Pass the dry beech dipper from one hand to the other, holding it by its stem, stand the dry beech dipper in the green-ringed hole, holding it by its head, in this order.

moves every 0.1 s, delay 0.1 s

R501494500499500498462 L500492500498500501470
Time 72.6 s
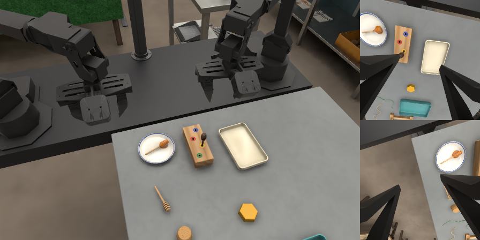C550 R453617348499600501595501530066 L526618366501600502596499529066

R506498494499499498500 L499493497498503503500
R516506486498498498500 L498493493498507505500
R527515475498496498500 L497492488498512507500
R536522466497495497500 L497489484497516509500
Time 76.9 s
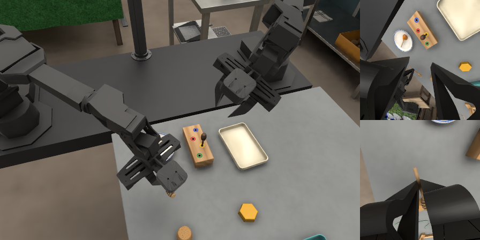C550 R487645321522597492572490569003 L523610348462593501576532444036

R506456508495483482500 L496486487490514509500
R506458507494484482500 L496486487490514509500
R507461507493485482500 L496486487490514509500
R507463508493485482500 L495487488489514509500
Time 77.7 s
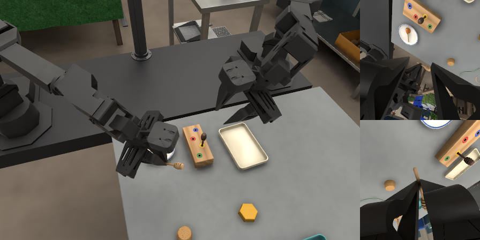C550 R491632327553585498534482592003 L520608342448585500546529416036

R508474515490486481500 L486497492489513509500
R509476516490487481500 L484502493489513508500
R510477516489487481500 L481506494489513508500
R510477515489488482500 L477510496489512508500
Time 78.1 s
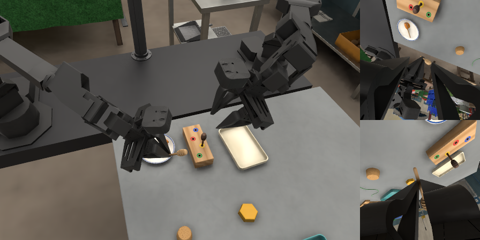C550 R493630331567575500513488598003 L516609339441580499530521407036

R509478514490490483500 L474510498490511508500
R507478512491493485500 L475508499491509507500
R505478509493496488500 L480505499493507505500
R503479506495498490500 L486502500495505504500
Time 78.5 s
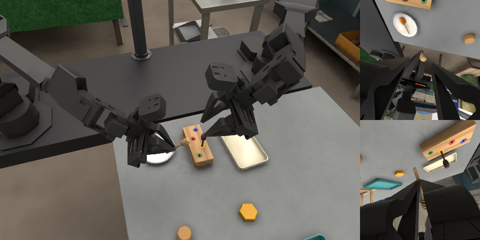C550 R496629336577564503498498600003 L510613338435576498516512402036

R502480504
L495497501
hold
L497496501
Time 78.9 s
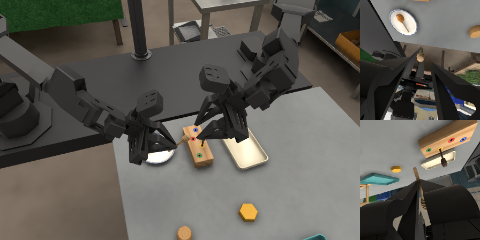C550 R496629337580560503496502600003 L507615337433574498512509401036

L496497501
L491502500499500503500
L485508499499500504500
L481510500
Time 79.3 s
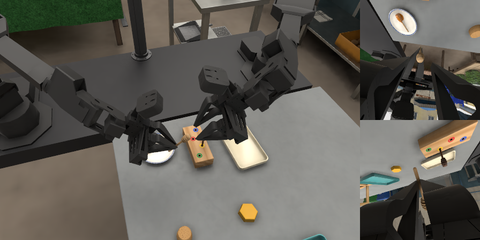C550 R496628337580560503496501600003 L506616337432574498512509401036

L481509501499501503500
L485505502
L489503502
L493500501
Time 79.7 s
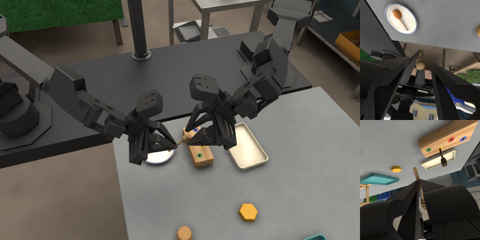C550 R496628337580560503496501600003 L501620337431572498511508401036

hold
hold
hold
L497494501500500502464
hold
